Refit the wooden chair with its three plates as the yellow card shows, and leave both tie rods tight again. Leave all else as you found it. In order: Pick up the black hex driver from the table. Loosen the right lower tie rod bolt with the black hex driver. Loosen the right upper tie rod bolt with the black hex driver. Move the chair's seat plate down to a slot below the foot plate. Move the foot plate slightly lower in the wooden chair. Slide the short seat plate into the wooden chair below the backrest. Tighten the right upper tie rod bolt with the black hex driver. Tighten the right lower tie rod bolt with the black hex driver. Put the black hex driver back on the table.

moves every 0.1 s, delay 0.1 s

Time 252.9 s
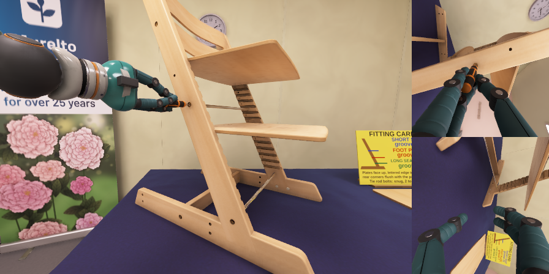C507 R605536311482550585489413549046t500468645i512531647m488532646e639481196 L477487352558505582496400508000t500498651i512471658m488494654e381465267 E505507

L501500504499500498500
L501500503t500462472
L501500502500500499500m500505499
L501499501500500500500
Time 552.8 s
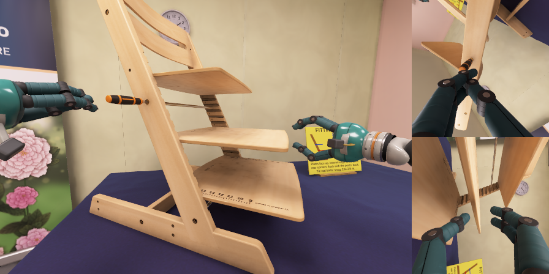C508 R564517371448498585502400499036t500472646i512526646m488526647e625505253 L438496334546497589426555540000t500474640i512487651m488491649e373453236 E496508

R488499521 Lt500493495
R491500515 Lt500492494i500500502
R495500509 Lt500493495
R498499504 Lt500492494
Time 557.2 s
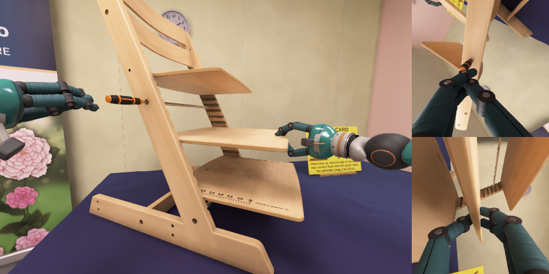C508 R557518381448499585502400499003t500484644i512505646m488505645e617504263 L438496334546497589426555540000t500474640i512486652m488490649e373453236 E496508

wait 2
R496500501
hold
R495499502
R494499502
hold
R493499502
Li500500499
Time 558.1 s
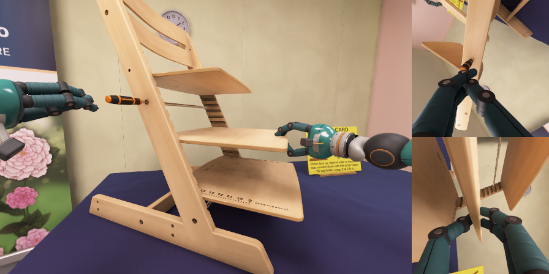C508 R557518381448499586502400499003t500484644i512505646m488505645e616505264 L438496334546497589426555540000t500474640i512486651m488490649e373453236 E496508

hold
hold
R495499502 Li500500501
R496499501
hold
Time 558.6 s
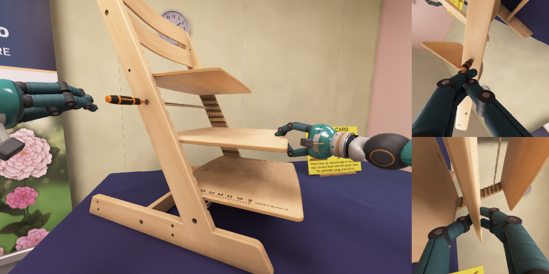C508 R557518381448499586502400499003t500484644i512505646m488505645e616505263 L438496334546497589426555540000t500474640i512486651m488490649e373453236 E496508

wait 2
Lt500498498i500492501m500489502
Lt500522510i500486501m500482502
Lt500553516i500464499m500461500
Lt500584513i500449496m500447497
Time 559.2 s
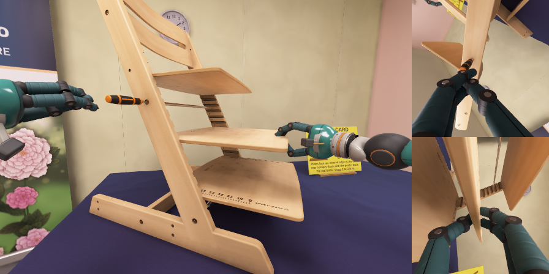C508 R557518381448499586502400499003t500484644i512505646m488505645e617504263 L438496334546497589426555540000t500475640i512485651m488489648e373453236 E496508

Lt500594507i500445495m500437495
Li500466495m500455496
Lt500532492i500482495m500479495
Lt500515495i500490498m500493499
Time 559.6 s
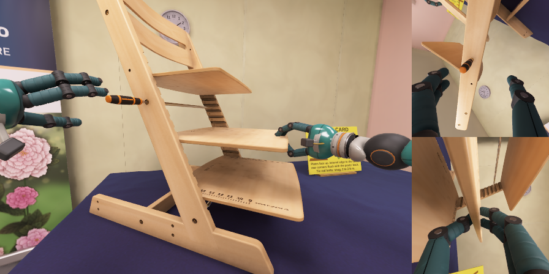C508 R557518381448499586502400499003t500484644i512505646m488505645e617504263 L438496334546497589426555540115t500565650i512433647m488433646e373453236 E496508

Lt500508496i500492498m500497500
Lt500505498i500496499m500499501
Lt500501499i500509501m500514501
Lt500505498m500515502
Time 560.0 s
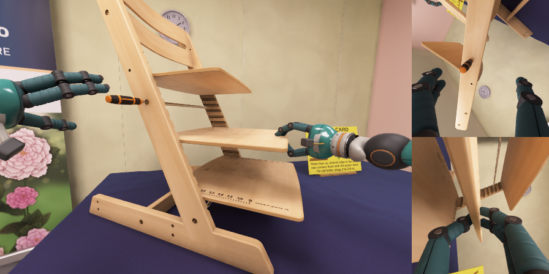C508 R557518381448499586502400499003t500484644i512505646m488505645e617504263 L438496334546497589426555540126t500576646i512425645m488429645e373453236 E496508

Lt500493503i500510501m500514501
Lt500468510i500510501m500514500
Lt500465510i500510500
Lt500467507i500510500
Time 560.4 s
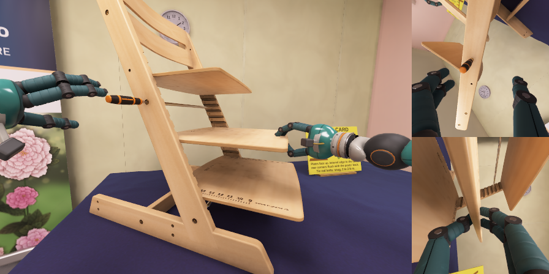C508 R557518381448499586502400499003t500484644i512505646m488505645e617504263 L438496334546497589426555540102t500561652i512438647m488447647e373453236 E496508

Li500509499
Lt500488500i500506500
Lt500491499
Lt500491498
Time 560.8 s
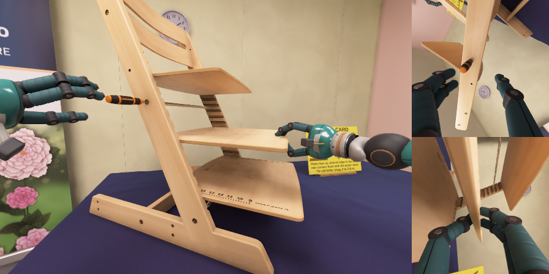C508 R557518381448499586502400499003t500484644i512505646m488505645e617504263 L438496334546497589426555540068t500535656i512448647m488452646e373453236 E496508

Lt500489497
Lt500487496
Lt500486495
Lt500486494
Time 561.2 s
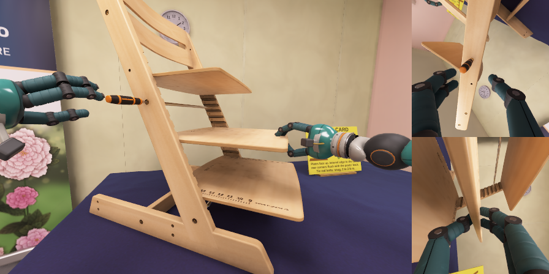C508 R557518381448499586502400499003t500484644i512505646m488505645e617504263 L438496334546497589426555540054t500522652i512449647m488452646e373453236 E496508

Lt500487493
Lt500490494
L498501501
hold
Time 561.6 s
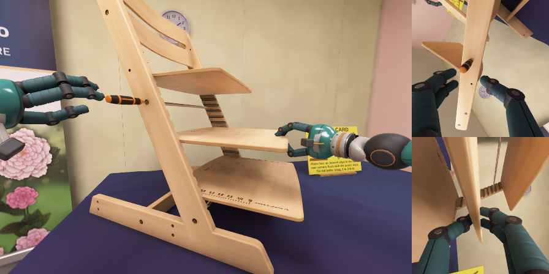C508 R557518381448499586502400499003t500484644i512505646m488505645e617504263 L438496334546497589426555540039t500507645i512449647m488452646e373453236 E496508

L499500500
hold
L500500501
L502500503500500501500
L505499505501500502500
L508497509501500503500
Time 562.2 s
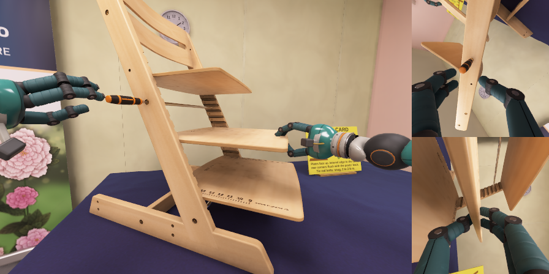C508 R557518381448499586502400499003t500484644i512505646m488505645e617504263 L439496335546497589426554540038t500506644i512449647m488452646e373453237 E496508

L511497513501499503500
L513497516501499502500
L513498518501500501500
L510498516
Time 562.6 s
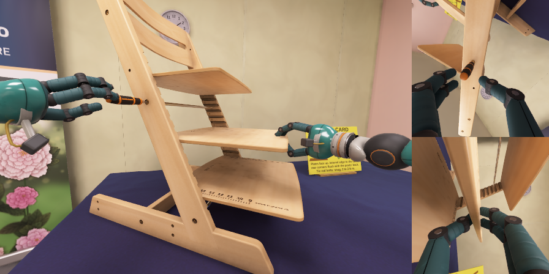C508 R557518381448499586502400499003t500484644i512505646m488505645e617504263 L443494340545497589424551540038t500506644i512449647m488452646e377452243 E496508

L507499513
L504499509
L502500505
L501500502
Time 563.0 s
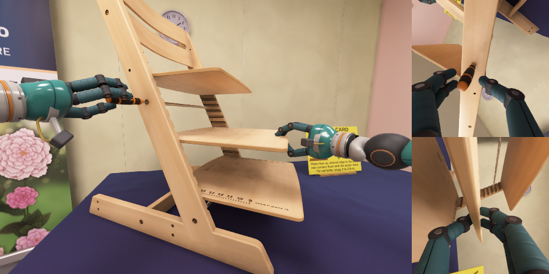C508 R557518381448499586502400499003t500484644i512505646m488505645e617504263 L447494346545497589424550541038t500506644i512449647m488452646e380452248 E496508

hold
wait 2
Lt500497500i500502501m500503502
Lt500486500i500510505m500511506
Lt500470495i500526509m500525509
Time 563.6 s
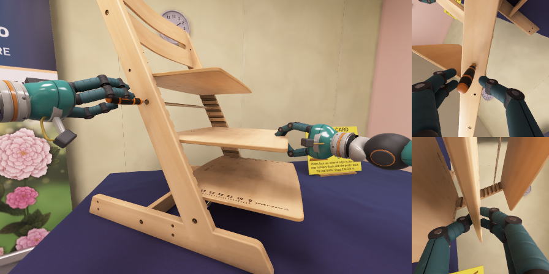C508 R557518381448499586502400499003t500484644i512505646m488505645e617504263 L448494346545497589424550541037t500505644i512450647m488452646e381452248 E496508

Lt500462489i500536508m500532508
Lt500467486i500533504m500531504
Lt500473486i500529500
Lt500469480i500530499m500521498
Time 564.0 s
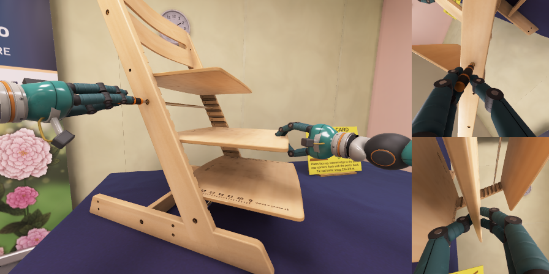C508 R558518381448499586501400500003t500484644i512505646m488505645e617504263 L447494346545497589424550540006t500488648i512460657m488471657e380452248 E496508

Lt500467478i500532498
Lt500467478i500535497m500521497
L503499502t500463473i500542496m500523497
L502500503t500462471i500545495m500526496
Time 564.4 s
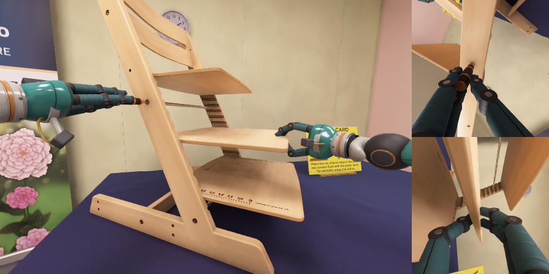C508 R558518381448499586502400500003t500484644i512505646m488505645e617504263 L447494346544497590423550539006t500488648i512458657m488472658e380452248 E496508

Lt500458466i500548494m500528495
L502500503t500458466i500552492m500529495
Lt500455462i500555490m500531494
Lt500456462i500559489m500533493
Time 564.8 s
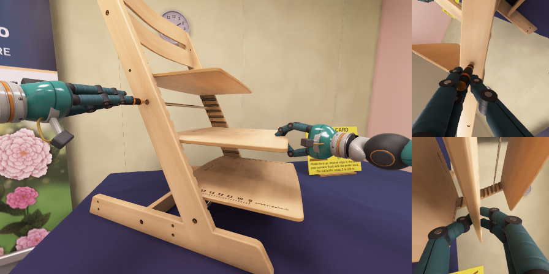C508 R558518381448499586502400499003t500484644i512505646m488505645e617504264 L446494346544497590423550539005t500488648i512458657m488473658e380452248 E496508

Lt500454460i500561487m500535492
L503501503499502499500t500455462i500562486m500536491
L504502503498503495500t500454458i500566483m500528491
L504502502497503491500i500567483
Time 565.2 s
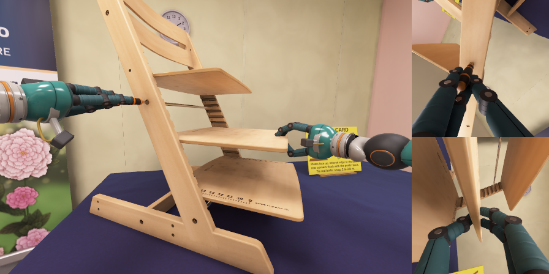C508 R558518381448499586502400499003t500484644i512505646m488505645e617504264 L446494346544498590423551539000t500487648i512459657m488487656e380452248 E496508

L504503502497503490500t500453455i500567482m500526491
L504502502497503493500t500454457i500565483m500527491
Lt500453454i500567481e502498502
Lt500454454i500566482
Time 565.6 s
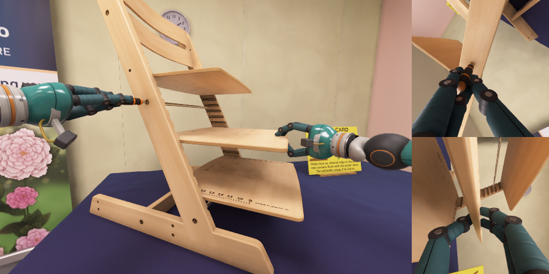C508 R558518381448499586502400499003t500484644i512505646m488505645e617505264 L447495346544496590430561537000t500488648i512460657m488488656e380454248 E496508

Lt500453452i500568480
Li500567481
L504501502498503496500t500453450i500569479m500526492
L504502502497503493500
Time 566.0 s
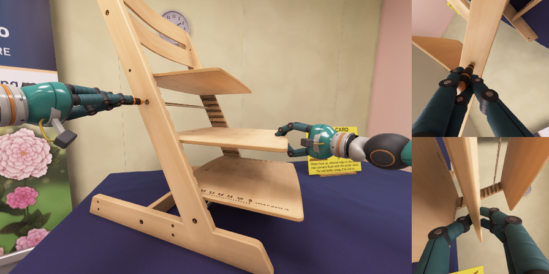C508 R558518381448499586502400499003t500484644i512505646m488505645e617505264 L447495346544496590430562537000t500488648i512461657m488488656e380453249 E496508

L505503502496503490500t500453449i500568480m500525493
L505503502495503489500i500569479m500526492
Rt500531482i500477487m500479489 L505502502495503491500t500453448i500568480m500507498
L504501502m500502500
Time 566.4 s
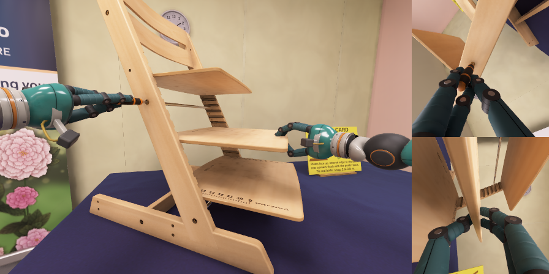C508 R558518381448499586502400499003t500484644i512505646m488505645e617504264 L447496346544495590438570535000t500489648i512461657m488488656e380455249 E496508

Lt500453447i500568479m500499500
Li500568480
Lt500454447m500501500
L503499502499502497500i500568480m500501500
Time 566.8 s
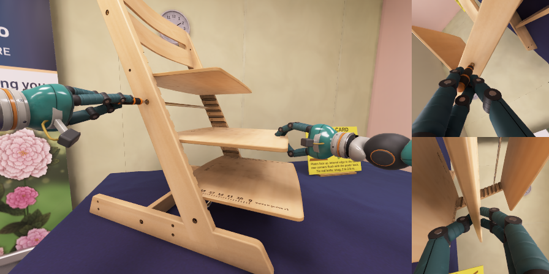C508 R558518381448499586502400499003t500484644i512505646m488505645e617504264 L448496346544496589441573533000t500488648i512461657m488485657e380456249 E496508

L503500502497503493500t500455449m500501500
L504500502496503490500t500454447i500569479m500501500
L504500502496502489500t500455450i500568480m500502500
L503499502497502491500t500456451m500502499
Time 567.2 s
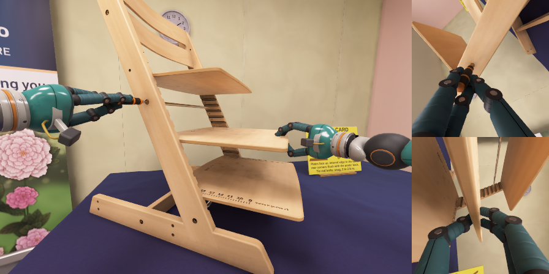C508 R558518381448499586502400499003t500484644i512505646m488505645e617504264 L448497346545496589447579530000t500487647i512461657m488486657e379457249 E496508

Lt500456450
Lt500457454m500500499
Lt500458455m500501499
Lt500457454i500569479m500502499
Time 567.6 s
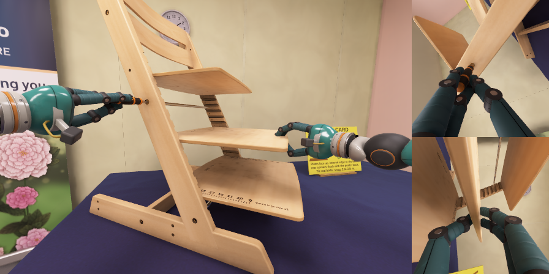C508 R557518381448499586502400499003t500484644i512505646m488505645e617504264 L448497345545495589452583529000t500487647i512461657m488489656e379457249 E496508

L502498502499501496500i500568480
L503499502497501492500t500461460m500502500
L503499502496501489500t500459458
L503499502495501488500t500460459
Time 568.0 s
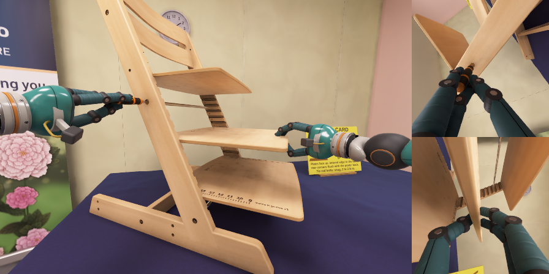C508 R557518381448499586502400499003t500484644i512505646m488505645e617504263 L448497345545495589455585527000t500487647i512461657m488489656e379458249 E496508

L503499502496501490500t500459458m500504499
hold
Lt500463463
Lt500461462m500505499
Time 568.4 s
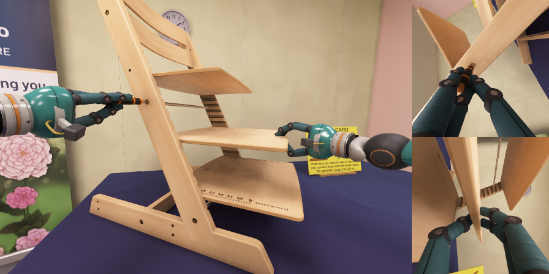C508 R557518381448499586502400499003t500484644i512505646m488505645e617504264 L449497345544495590462589524000t500487647i512462657m488489656e379459249 E496508

Lt500463464
L502499503497501493500
L502500503495501489500t500461462
L502501503494500487500t500464466m500504499
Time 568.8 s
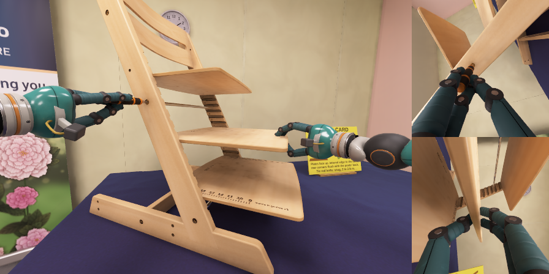C508 R557518381448499586502400499003t500484644i512505646m488505645e617505264 L449497345544495590463590524000t500488647i512463657m488489656e379459249 E496508

L502501503493500486500t500462463
L502501503494501487500t500466469m500503499
Lt500466468m500502500
Lt500466469m500501500
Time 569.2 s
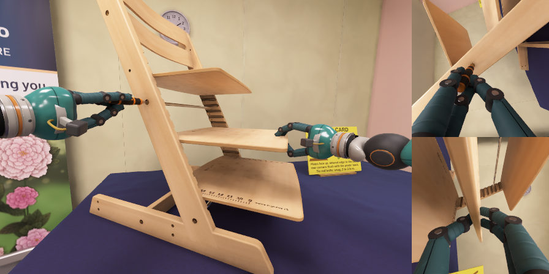C508 R557518381448499586502400499003t500484644i512505646m488505645e616505264 L450498345544494590474595519000t500488647i512463657m488489656e379461249 E496508

Lt500464467m500499500
Lm500501500
L501500503496500492500m500503499
L501500503494499489500m500498500
